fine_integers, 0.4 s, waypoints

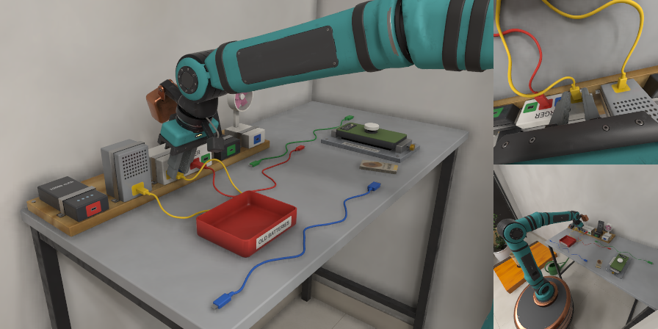R 710 -78 57, 39 -5 -92, 14 99 0, 23. Camera 131 576 431, 49 -78 -39, -85 -53 0
70960,-7829,5702,1850,27275,-385,2279

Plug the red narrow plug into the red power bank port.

68658,-13148,8354,4590,26525,-1092,2579
